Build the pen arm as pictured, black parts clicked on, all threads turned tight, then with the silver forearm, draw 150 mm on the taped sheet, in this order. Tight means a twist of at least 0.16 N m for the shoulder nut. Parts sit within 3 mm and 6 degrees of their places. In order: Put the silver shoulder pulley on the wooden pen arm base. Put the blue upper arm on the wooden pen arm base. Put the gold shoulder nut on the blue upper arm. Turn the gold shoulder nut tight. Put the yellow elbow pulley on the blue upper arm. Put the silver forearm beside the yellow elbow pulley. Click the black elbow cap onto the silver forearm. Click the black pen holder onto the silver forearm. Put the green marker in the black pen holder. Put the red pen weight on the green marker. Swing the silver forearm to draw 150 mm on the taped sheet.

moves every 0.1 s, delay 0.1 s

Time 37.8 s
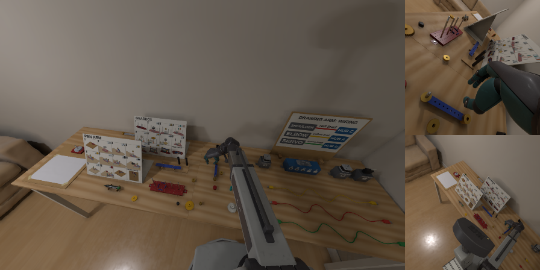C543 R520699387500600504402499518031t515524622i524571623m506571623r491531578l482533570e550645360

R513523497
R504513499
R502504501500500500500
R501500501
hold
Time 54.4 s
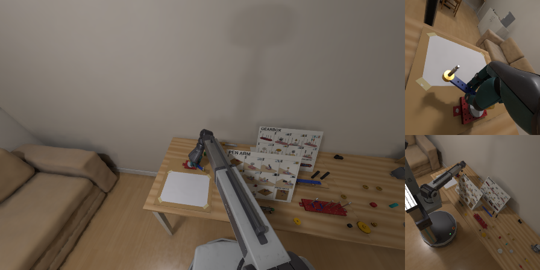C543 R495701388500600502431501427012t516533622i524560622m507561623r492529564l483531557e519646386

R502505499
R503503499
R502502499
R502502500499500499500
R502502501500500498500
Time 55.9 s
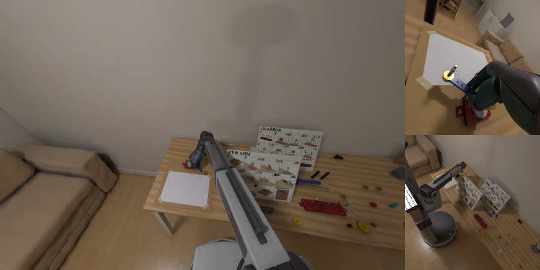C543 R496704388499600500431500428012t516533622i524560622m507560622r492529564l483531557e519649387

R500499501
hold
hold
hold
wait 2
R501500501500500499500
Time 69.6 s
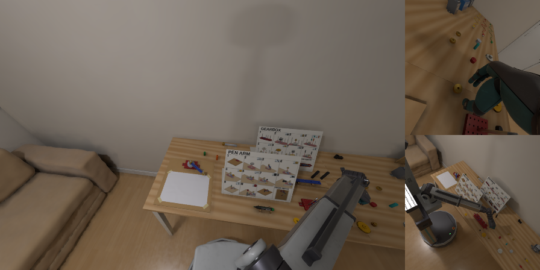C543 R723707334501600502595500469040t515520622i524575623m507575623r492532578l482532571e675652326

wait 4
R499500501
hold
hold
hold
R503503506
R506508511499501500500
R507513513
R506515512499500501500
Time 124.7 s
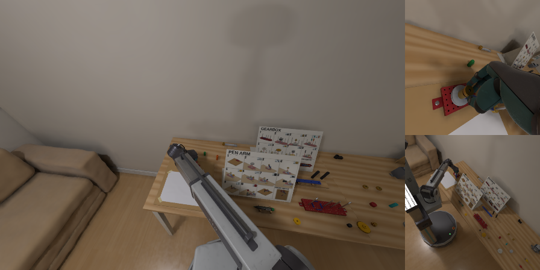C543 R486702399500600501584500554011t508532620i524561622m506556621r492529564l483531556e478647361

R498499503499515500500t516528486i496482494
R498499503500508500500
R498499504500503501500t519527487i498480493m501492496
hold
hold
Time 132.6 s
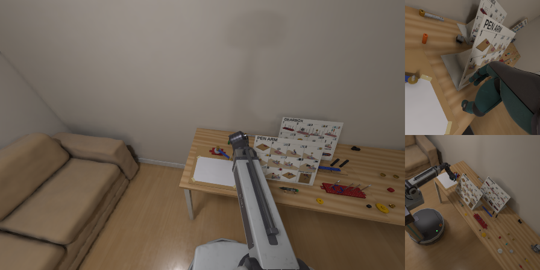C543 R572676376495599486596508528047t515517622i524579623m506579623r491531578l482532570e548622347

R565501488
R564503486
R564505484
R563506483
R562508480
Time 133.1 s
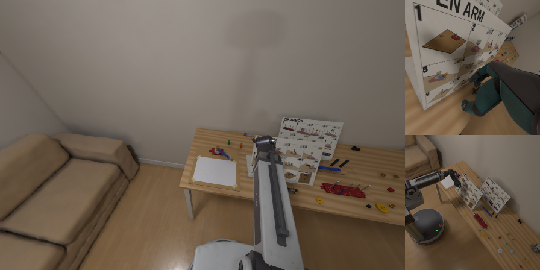C543 R605677368495599485596509527047t515517622i524579623m506579623r491531578l482532570e574624341

R560510478
R559512475501500499500
R558514473502500498500
R557515472503500498500
R556516471503499498500
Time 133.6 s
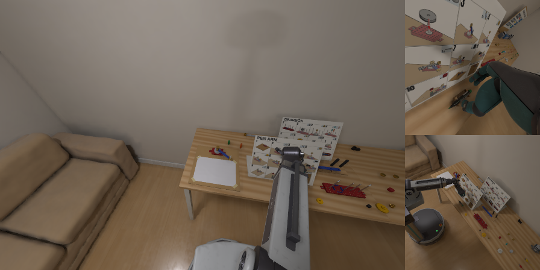C543 R635684354496599488596508528047t515517622i524579623m506579623r491531578l482532570e598629329

R555517470503499498500
R554518468503499498500
R553520468504498498500
R552521467504498498500
R550523468504498498500
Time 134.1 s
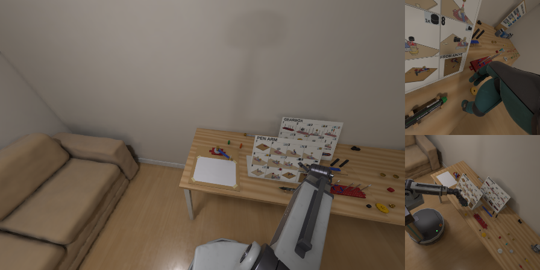C543 R662694338497600494595504531047t515517622i524579623m506579623r491531578l482532570e620638312

R545524470505498498500
R538525475505498498500
R524524484503498498500
R511520493
R503512499
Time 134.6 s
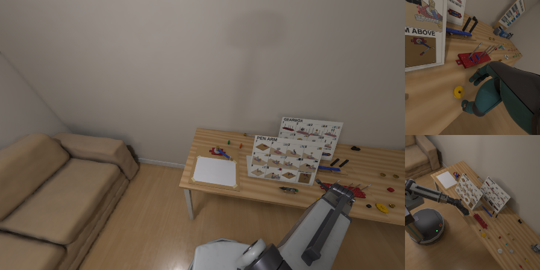C543 R678705327499600500594501534047t515517622i523579623m506579623r491531578l482532570e633649301

hold
hold
hold
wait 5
R499501501
hold
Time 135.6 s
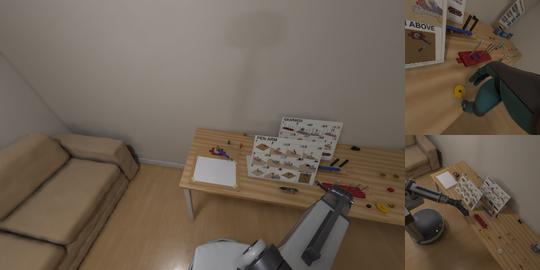C543 R678707327500600500594500534047t515517622i523579623m506579623r491531578l482532570e633650301

hold
hold
R499504505
R498509509
R498514509
R498516507
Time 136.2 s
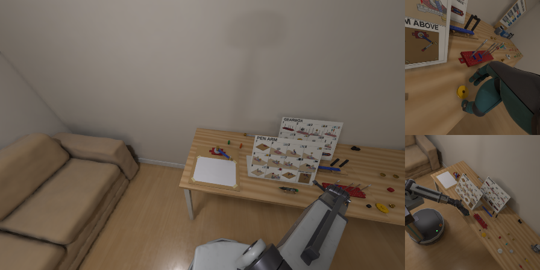C543 R677710329500600500594500534047t515517622i523579623m506579623r491531578l482532570e633652303

R499516505
R499513503
R500507501
hold
R500502501
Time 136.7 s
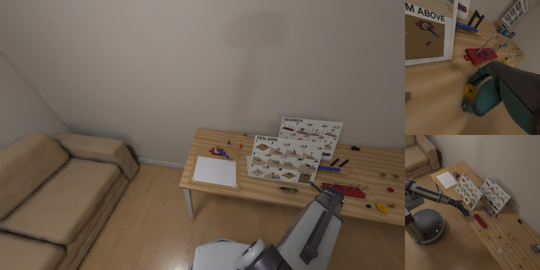C543 R677715330500600500594500534047t515517622i523579623m506579623r491531578l482532570e633657304

Rt499499500
hold
R500501501
Rt500501500i500498500m500499500
Rt500504500i500495500m500495500
hold
Ri500495500m500496500
Rt500503500i500496500m500496500
Rt500504500i500496500m500496500
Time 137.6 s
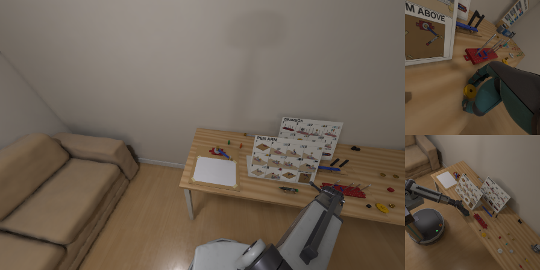C543 R677715330500600500594500534040t515518622i523573623m506574623r491531578l482532570e633657304

Ri500496500m500496500
Rt500505500i500496500m500496500
Rt500505500i500496500m500496500
Rt500506500i500496500m500496500
Rt500506500i500496500m500496500
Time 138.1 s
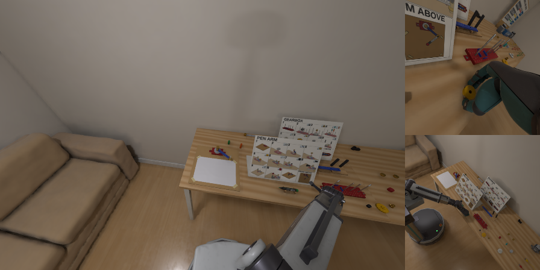C543 R677715330500600500594500534032t515520622i523567623m506568623r491531578l482532570e633657304

Rt500507500i500495500m500496500
Rt500502500m500501500
Rt501508498i500498499m500498499r500500499
Rt501514496i499496499m500495498r500499496l501500497
Rt502519495i499494499m500493498l502499496
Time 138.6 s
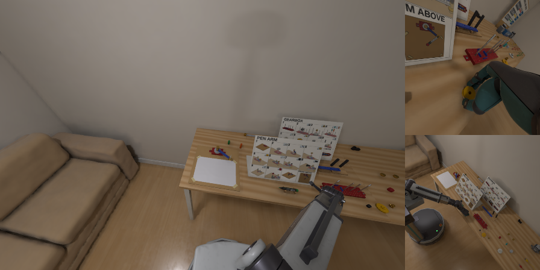C543 R677715330499600500594500534029t515521623i524564623m506566623r491531578l482532570e633657304

Rt501517496i499493498r500499496
Ri499491498m500492497r500499496l502499496
Rr500499496l501499496
Rr500499496
R500501500r500499496l501499496
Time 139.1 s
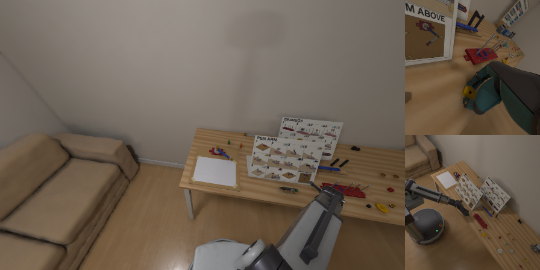C543 R677715330500600500594500534026t515523622i524564623m507565623r492530572l483530563e633657304

R500500500r500499496l501500497
R500493501
R499484502t501514497i499493499m499493498r500499496l500501498
R494477506498501500500t502512497i499495499m499494498r500499496
R486474512496501500500r500500496l500501498
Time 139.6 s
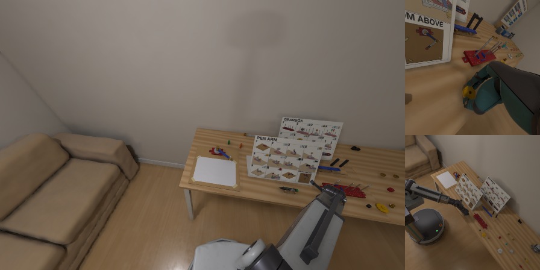C543 R676709331500600499594500534027t515523622i524564623m506566623r492528567l483530558e631652305

R474471521494502500500i499494499r500500497
R464468529492502500500t501514497r500500497
R457467534492501500500t501515496i499493498m500493497r500500497
R453468535492500500500t501517495i498492498m500492497
R450470535493500500500r500501498
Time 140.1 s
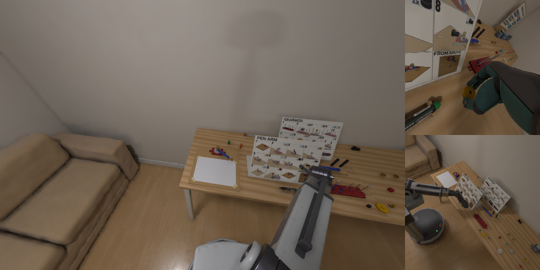C543 R658693344500599487595504531027t515523622i524564623m506565623r492528564l483531557e616638321

R448471534494499500500
R446473532495498501500i499492498
R445474530495496501500
R444476527496495501500
R442477526497495501500
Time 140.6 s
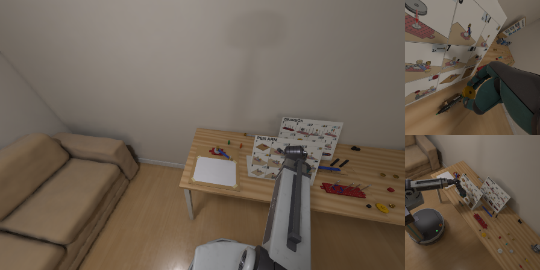C543 R630679359502597478593506535026t515523622i524564623m506565623r492529564l483531557e593626336

R440479524498494501500
R439482523499493501500
R439485522500492501500
R438487523501491502500
R438489525502490502500
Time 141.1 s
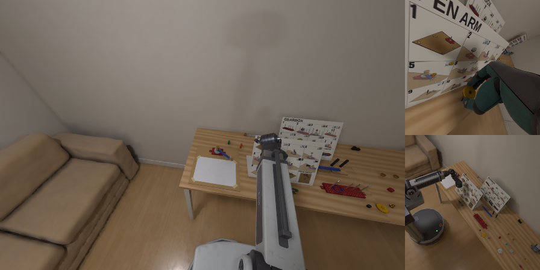C543 R599669371505597477588506547026t515523622i524564623m506565623r492529564l483531557e568618342

R439492527502489502500
R441496531503488502500
R443500535504487503500
R446505539505486503500
R450511541506485504500
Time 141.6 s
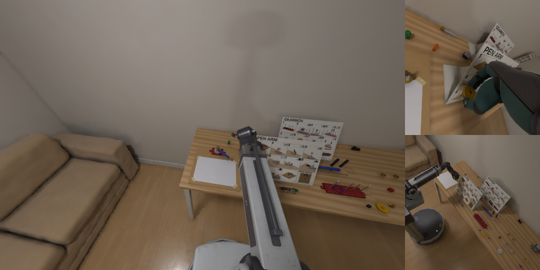C543 R569668388507598484576505565026t515523622i524564623m506565623r492529564l483531557e546617350

R455522541507484505500
R461534537507484505500
R473543528507484505500
R484547518507485506500
R494539510506488505500
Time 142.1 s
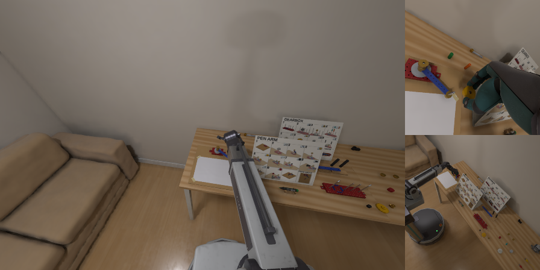C543 R552685404503600496556502583026t515523622i524564623m506565623r492529564l483531557e539631356

R499528504504493503500
R501515501502497502500
R501506501t502514497i499493499m500493498
Rt501511497i499494499m500494498
hold
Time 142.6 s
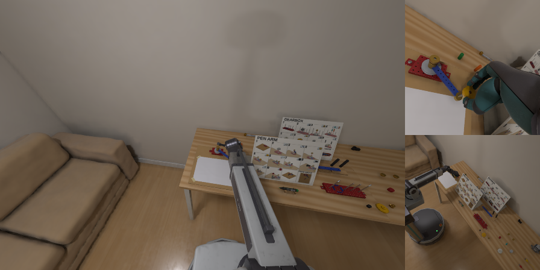C543 R551692405500600500550500587027t515523622i524564623m507566623r492529564l483531557e541638355

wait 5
R501500500
hold
hold
hold
R502505502502500501500
R503509503503500502500
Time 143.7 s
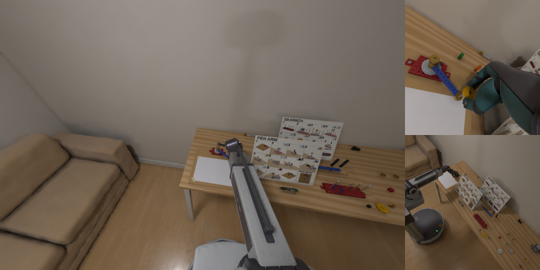C543 R551693405500600500550500587027t515522622i524564623m507565623r492529564l483531557e541639355

R503511503
R502509502501500501500
R501505501
hold
hold
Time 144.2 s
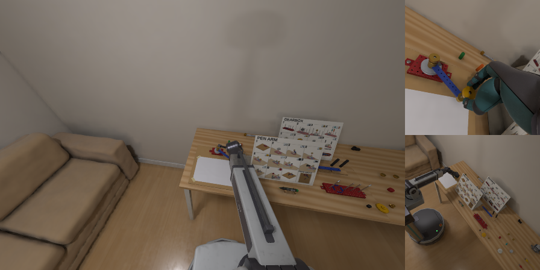C543 R551697406498600503550498586027t515522622i524564623m507565623r492529564l483531557e542642355

hold
R501502500
R501505500
R501506501
R501506501
R501505501
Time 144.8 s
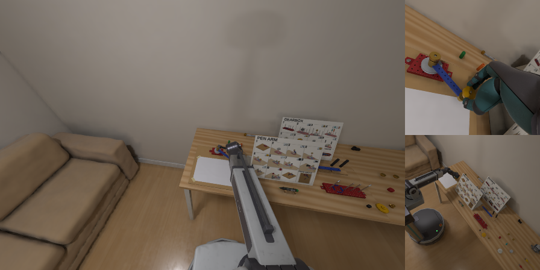C543 R551699406498600503550498587027t515522622i524564623m507565623r492529564l483531557e542644355

R501505500
R500505500t502512498
R500506500
R501506501
R501506501
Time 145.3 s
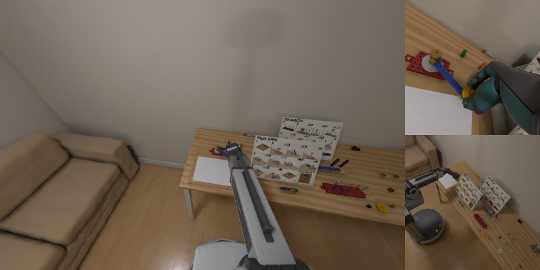C543 R551702406498600503550498586027t515522623i523564623m507565623r492529564l483531557e542646355

R501505501
R501505500
R501505500
R501506500
R501506501
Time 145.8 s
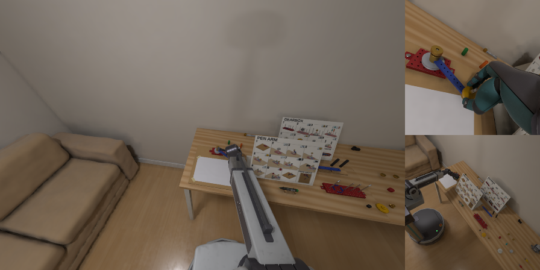C543 R551704406498600503550498587027t516522623i523564623m507565623r492529564l483531557e542648355

R501505501
hold
R500503500t501514496
Rt501516496i499494499m499494498
R501500501t502517495i499493498m499493497
R501500501m499493498
hold
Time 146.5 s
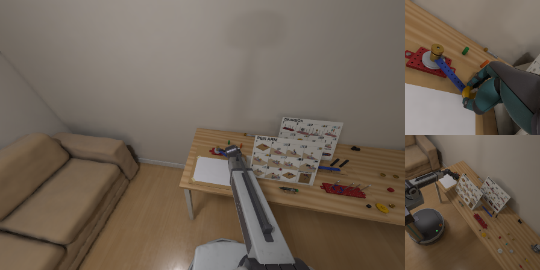C543 R551705406498600503550498587026t515523622i524564623m506565622r492529564l483531557e542649355

Rt501516496i499492498
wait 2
Rt501514497
Rt500506499i500497500m500497499r500500499
Rt500500499i500501500m500501500r500500499
Rt500499500i500501500r499500500
Ri500501500m500501500r499500500
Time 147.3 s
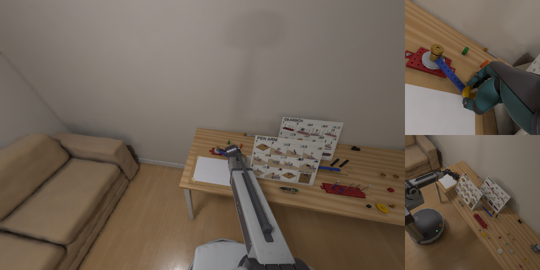C543 R551705406498600503550498586029t515522622i524565623m506566623r493529564l483531557e542649355

Ri500502500m500501500r500500499
Rt500499500i500502500m500502500r500500499
Rt500495500i500506500m500506500r500500502l500500502
Rt500494500i500510500m500509500r500500503
Rt500496500i500509500r499502509l500500508
Rt500499500i500505499l500499508
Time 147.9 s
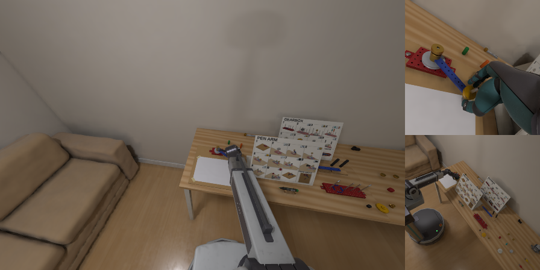C543 R551705406498600503550498587044t515516622i524575624m506575623r492529568l483531560e542649355

Rt500502500m501502500r499501506l499501509
Rr500501504
Rr500501503l500502504
Rr500501503
R500494500l500501502
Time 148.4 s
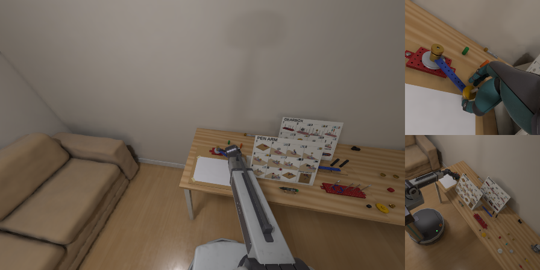C543 R551705406498600503550498587044t515518622i524577623m507577623r492531577l482532569e542649355

R500486500
R501482500
R501482500l500500501
R501487501
hold
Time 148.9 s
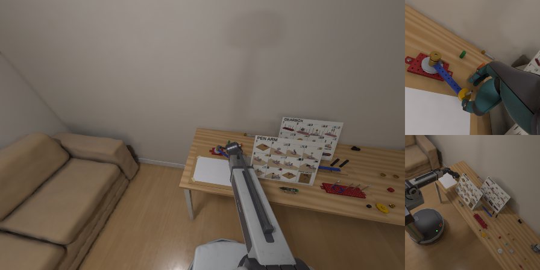C543 R551697406498600503550498587044t515518622i524577623m507577623r491531578l482532570e542643355

hold
hold
R502490501500503500500t500501500m500499500
R503478504499508500500t500502500
R510467515498514500500t500509498i499496500m500495499r500499498l501500499
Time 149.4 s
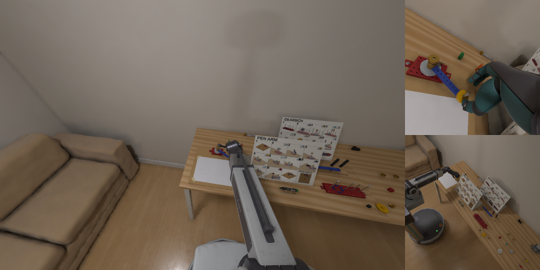C543 R552693407498600503554499584043t515519622i524577623m507577623r491531578l481532570e541639356

R518464526498518500500t500501500i500499500m500498500r500500499l501500501
R526471536499519500500t500504499i500498500m500497499l501500500
R529482540500518499500t500498501m500501500l500500501
R525489534501513499500
R518493522501509499500m500501500
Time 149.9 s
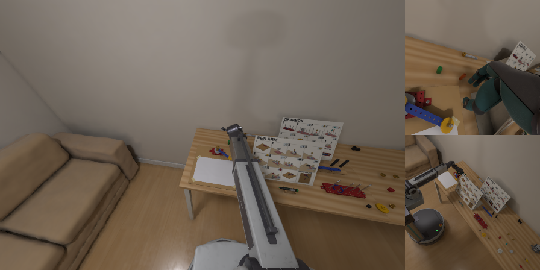C543 R563680423499600502577500564037t515522622i524574623m507574622r492531578l482532570e545628377

R510496510
hold
hold
hold
B503502500
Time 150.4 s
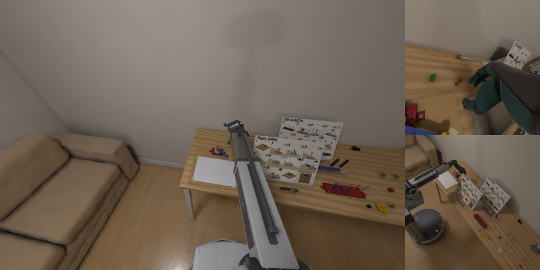C543 R566679425500600502579499561038t515521622i524574623m507574622r492531578l482532570e546628380

B510509500
B521518500
B532527500
B540534499
B544539499
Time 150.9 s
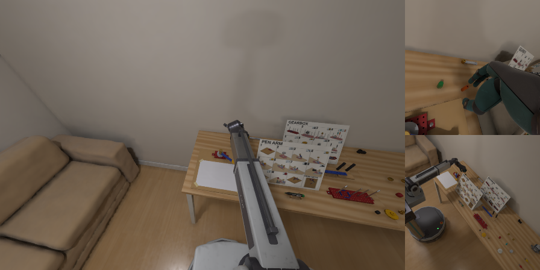C543 R565678435500600502579499562038t515521622i524574623m507574622r492531578l482532570e546627389

B546541499
R500499500 B546540500
B542536500
B534529499
B524520499
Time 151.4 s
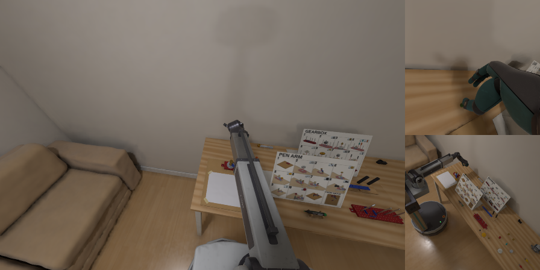C543 R568680426500600502578499562038t515521622i524574623m507574622r492531578l482532570e549628379

B512511500
hold
hold
hold
hold
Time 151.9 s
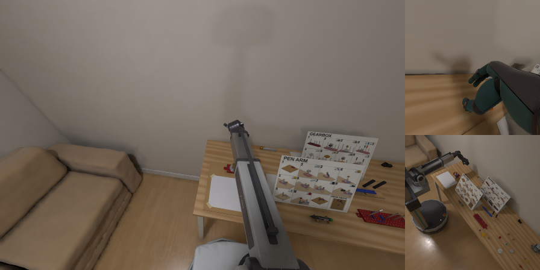C543 R567679427500600502578499562038t515521622i524574623m507574622r492531578l482532570e548627382

R509503502500501500500
R520506503500502500500
R534509506499503500500
R544512508499503500500
R553515509499504500500
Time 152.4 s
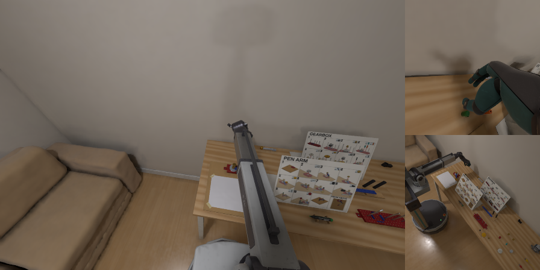C543 R579682429500600501581499559038t515521622i524574623m507574622r492531578l482532570e558630385

R557517509499504500500
R559518510500504500500
R559519511500503499500
R558521510500503499500
R557522510500503499500
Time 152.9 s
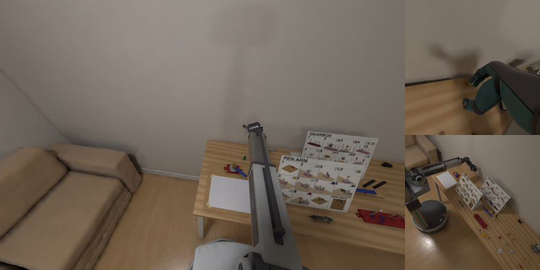C543 R608692435500600500584500554038t515521622i524574623m507574622r492531578l482532570e582639393

R550523509
R541525508500501500500
R525523505500501500500
R511519502
R502511500
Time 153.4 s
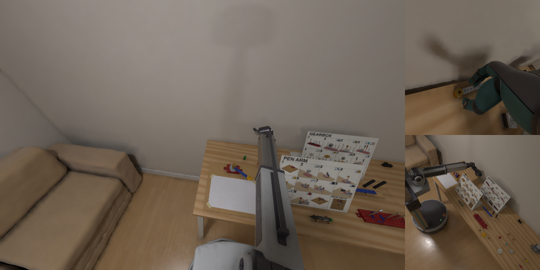C543 R626704438499600500585501552038t515521622i524574623m507574622r492531578l482532570e597649397

R500504500
hold
hold
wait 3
R497506504
R494513508
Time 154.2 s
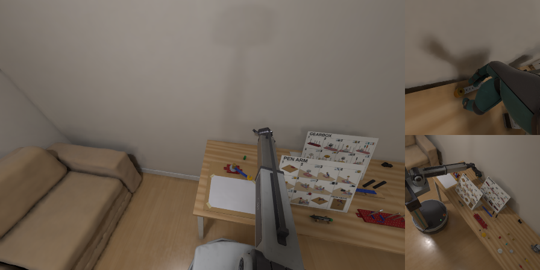C543 R625706438500600500586500552038t515521622i524574623m507574622r492531578l482532570e597650398

R495517507
R498516504
R499510501
hold
R500500500
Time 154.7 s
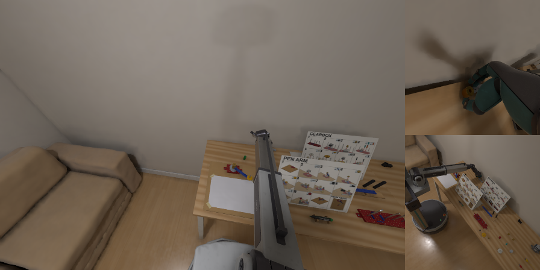C543 R624712440500600500586500552038t515521622i524574623m507574622r492531578l482532570e595656399

hold
Rt500502500i500499500m500499501
Rt500506500i500496500m500496501
Ri500496500m500496500
Rt500505500i500496500m500499500
Rt500505500i500496500
Rt500504500i500496500
Rt500504500i500496500
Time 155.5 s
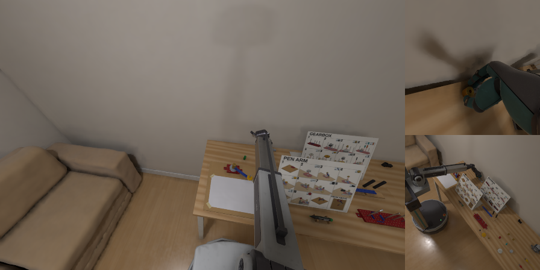C543 R624712440500600500586500552026t515529622i524568623m507572623r492531578l482532570e595656399

Rt500499500i500496500
Ri500495500
Ri500495500
Rt500502499i500499500m500499500
Rt500510497i499498499m500495498r500499498l501500499
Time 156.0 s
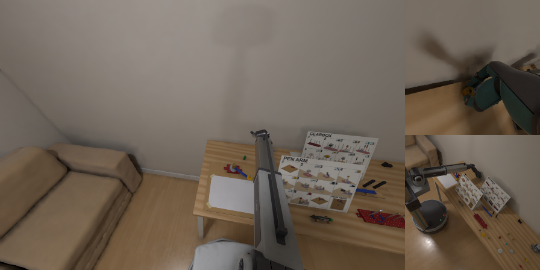C543 R624712440500600500586500552024t515528622i524562623m507572623r492531578l482532570e595656399

Rt501513496i499496499m499493498r500499496l502499496
Rt501510497i499496499m499495499
Rt501506499i499494499r500499496l502499496
Rt501507498i499492498m500498499r500499496l502499496
Rt501510497i499491498m500497499r500499496l501499496
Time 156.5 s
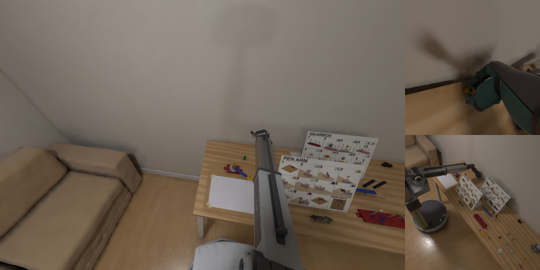C543 R624712440500600500586500552018t515533621i524564623m506567622r492530574l483531565e595656399

Rt502511496r500499496l501499496
Rt502512496i499491498m500497499r500499496l501500497
R499500500r500499496l501500497
R491499499500502500500r500499496
R482499498500505500500
